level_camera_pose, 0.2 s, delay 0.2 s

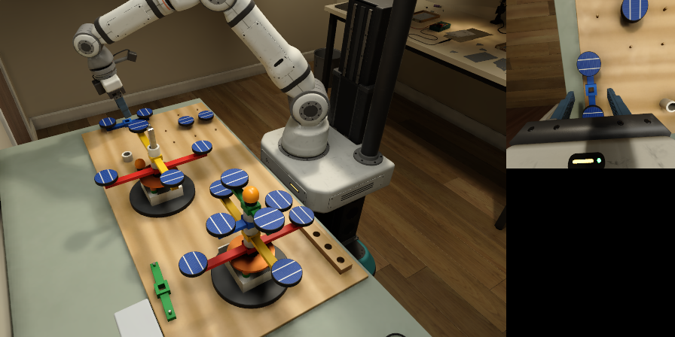R -394 590 1027, 17 98 11, 51 0 -86, 62. Camera 1508, 0 63 78, 100 0 0
R401648507517598511551500414062

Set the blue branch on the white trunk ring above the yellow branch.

R402649507518598511550500413062
